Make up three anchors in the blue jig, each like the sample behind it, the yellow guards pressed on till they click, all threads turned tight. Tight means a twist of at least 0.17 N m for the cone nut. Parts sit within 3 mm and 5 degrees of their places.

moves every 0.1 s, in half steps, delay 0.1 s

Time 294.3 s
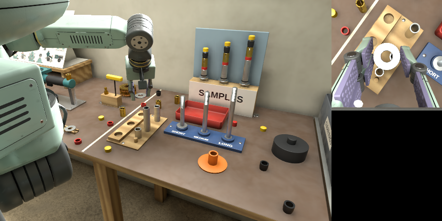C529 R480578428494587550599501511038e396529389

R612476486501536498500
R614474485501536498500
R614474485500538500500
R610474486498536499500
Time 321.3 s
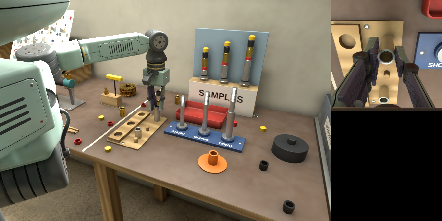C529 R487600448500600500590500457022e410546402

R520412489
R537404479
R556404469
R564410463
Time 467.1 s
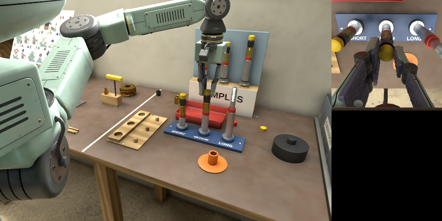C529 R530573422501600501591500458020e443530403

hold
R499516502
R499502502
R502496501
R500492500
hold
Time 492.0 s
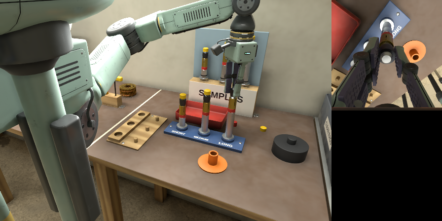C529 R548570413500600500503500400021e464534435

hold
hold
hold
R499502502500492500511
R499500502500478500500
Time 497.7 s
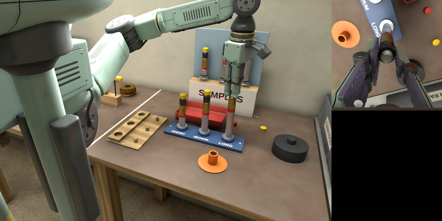C529 R548570413501600500585499553022e464534434

R500508500499628502500e498496499
R500506500499628502500e503502500
R499506502500628503500e500498500
R499506502499628502500e500500500
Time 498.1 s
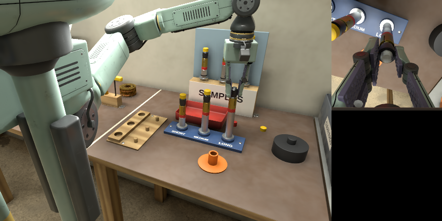C529 R548570413501600500595499467022e464534434

R499506502500628503500
R500506500500626503500e503500500
R500506500500630503500e503500500
R499506502499620502500
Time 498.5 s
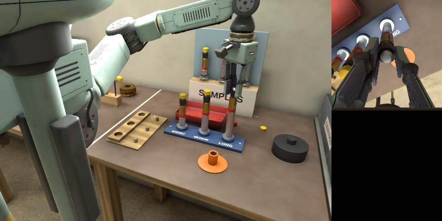C529 R548571413500600500533500405022e464534434

R499506502499576502500
R500506500499532502500
hold
hold
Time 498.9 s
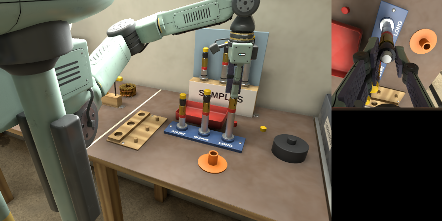C529 R548571413500600500488500401022e465536435

R502502501500490500510
R502500501500476500500
R499498502500440500500
R499498502500404500500
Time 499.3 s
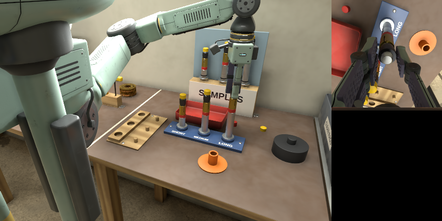C529 R548571413500600500499500400032e464534435

R500500500500386500500
R501500498500382500500
R500500500500380500500e488460487
R500500500500382500500
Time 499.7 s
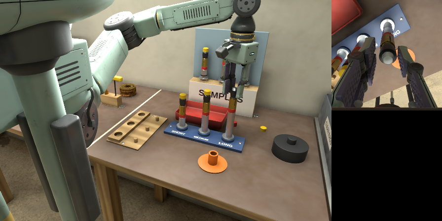C529 R548571413500600500570500429032e462528433

R499500502500382500500e491478492
R500500500500382500500e497492497
R500500500500382500500e499504502
R500500500500380500500e500502500
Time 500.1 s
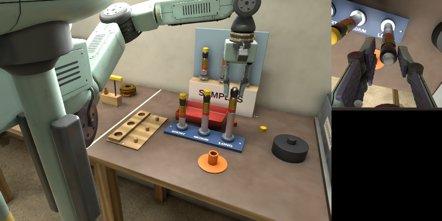C529 R548571413500600500600500504032e461525431

R500500500501382498500e500506503
R500500500501382498500e500500500
R500500500500382500500e498494499
R500500500500382500500e500498500
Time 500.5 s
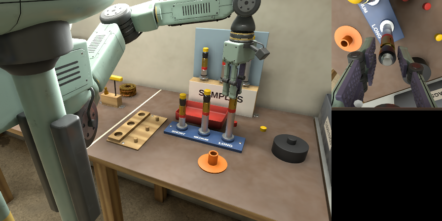C529 R548571413500600500564500577032e461525431

R500500500500382500500e500498500
R500502500500384500500e502506501
R500500500500382500500
R500498500500382500500e502502501
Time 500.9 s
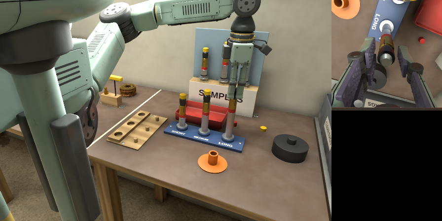C529 R548571413500600500487500599032e461524431

R500498500502380501500e501498498
R500502500500382500500e503508503
R500502500500384500500e498498499
R500500500500382500500e502508504
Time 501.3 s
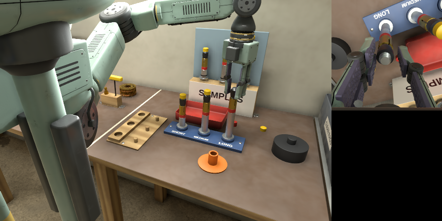C529 R548571413500600500417500556032e461525431

R500498500502384501500e501498498
R500500500502384501500e501498498
R500500500500382500500e498496499
R500500500500382500500
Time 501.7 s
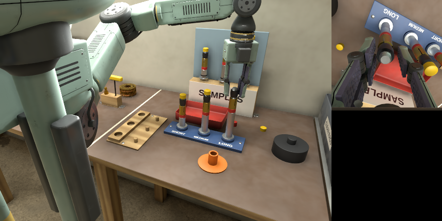C529 R548571413500600500403500477032e461524431

R500500500500382500500e497486495
R500500500502388501500e500494497
R500500500500428500500
R500500500500472500500
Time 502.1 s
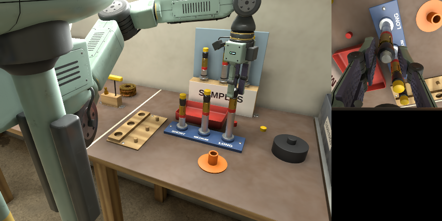C529 R548571413500600500447500415032e461522430

hold
hold
R500500500500510500468
R500500500500524500500
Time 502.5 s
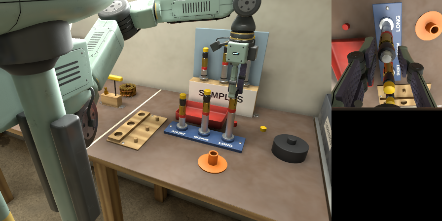C529 R548571413500600500452500413032e461522430

R500500500500560500500
R500502500500594500500e509534513
R500502500500614500500
R501502498500616500500
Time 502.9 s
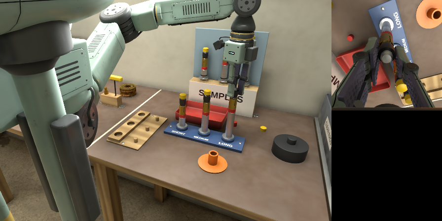C529 R548571413500600500416500445022e462528433

R500504500500618500500
R498504499499616502500
R498504499499618502500e505522507
R500506500499620502500e503510503
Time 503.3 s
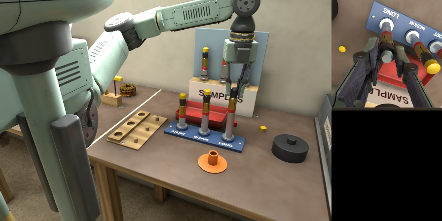C529 R548571413500600500403500524022e464533434

R500506500499620502500
R500506500499618502500e498496499
R499508502499616502500
R497508500499618502500e497500500
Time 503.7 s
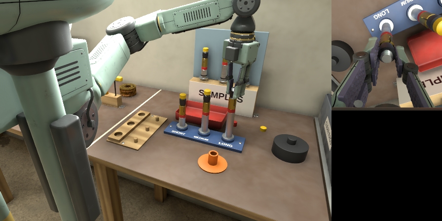C529 R549571413500600500453500588022e464533434

R499508502499620502500e499502502
R500508500499618502500e503510503
R500508500499618502500e499502502
R500508500499620502500e499504502
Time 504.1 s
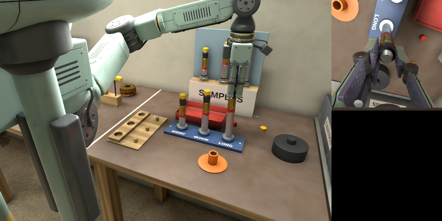C529 R548571413500600500533500594022e464534434

R499508502499620502500e494498500
R499508502499620502500e497500500
R499508502499616502500e500510503
R499508502499616502500e500500500
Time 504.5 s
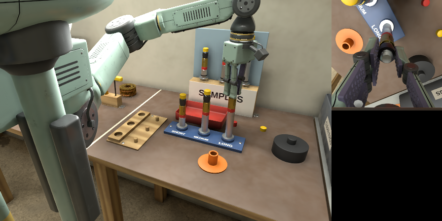C529 R548571413501600500592499538022e464534435

R500508500499618502500e500502500
R500508500499616502500e502506501
R499508502500618503500e500500500
R499508502500620503500e502504501
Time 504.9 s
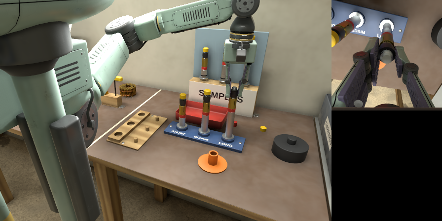C529 R548571413501600500591499458022e464534434

R499508502500618503500e502504501
R500508500500620503500e503500500
R499508502500620503500e504508501
R499506502499612502500
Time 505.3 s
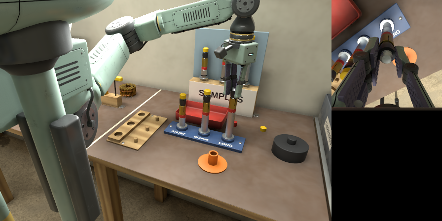C529 R548571413501600500530500405022e464534435

R499506502499574502500
hold
R500506500
hold
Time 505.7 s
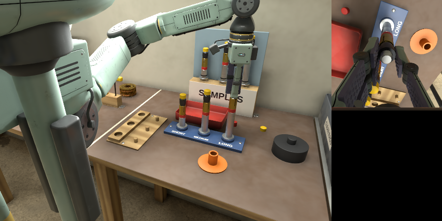C529 R548571413501600500487500401022e465537435

R502506501499498502510
R500504500499490502500
R500500500500476500500
R499496502500440500500
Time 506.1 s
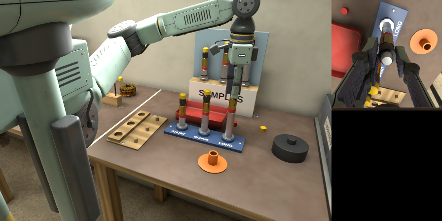C529 R548572413500600499491499400031e465536435

R499498502500406500500
R502500501502386501500
R501500498502384501500
R500498500500380500500
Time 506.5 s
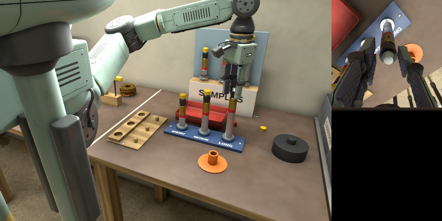C529 R548571413500600500554500416032e463531433

R500500500500382500500
R499500502500382500500
R500500500501380498500e494484495
R500500500501382498500
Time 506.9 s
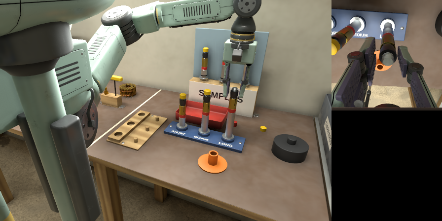C529 R548571413499600500599500484032e461525432

R500500500500384500500e502502501
R500500500500382500500e500498500
R500500500500382500500e502510504
R500500500500380500500
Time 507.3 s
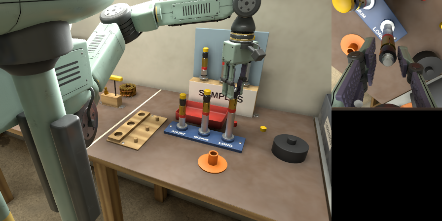C529 R548571413500600500579500562032e461525432

R500500500500382500500e500500500
R500500500502380501500e500498500
R500500500500382500500e503508503
R500500500500382500500e500502500
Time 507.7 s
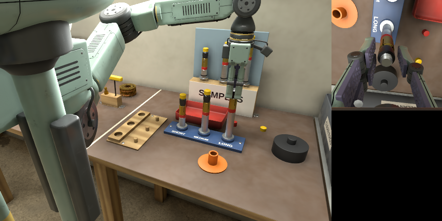C529 R548571413500600500508500600032e461525432

R500500500501380498500e502504501
R500500500502380501500e500500500
R500500500500382500500e500494497
R500500500500382500500e500498500
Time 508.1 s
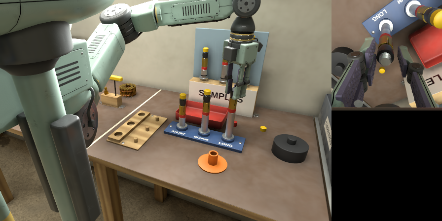C529 R548571413500600500431500572032e461525431

R500500500500384500500e500498500
R500502500500382500500e503506503
R500500500502382501500
R500500500502380501500e500502500
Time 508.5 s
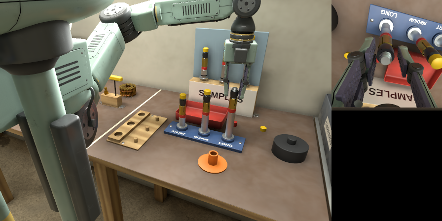C529 R548571413500600500400500498032e461524431

R500498500500382500500e498498499
R500502500500380500500
R500500500500390500500
R500498497500428500500
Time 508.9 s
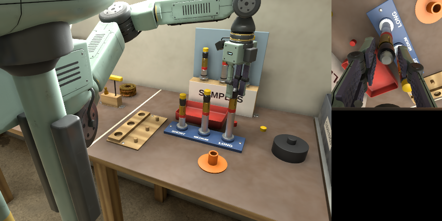C529 R548571413500600500434500425032e460521430

hold
R499500502500494500500
hold
R500500500
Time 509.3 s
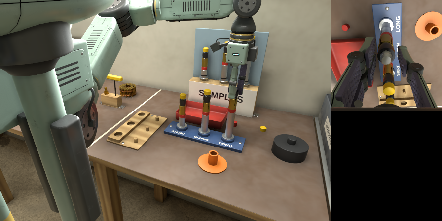C529 R548571413500600500452500412032e460519429

R500500500500502500468
R500500500500510500500
R500500500500524500500
R500500500500562500500e507526514
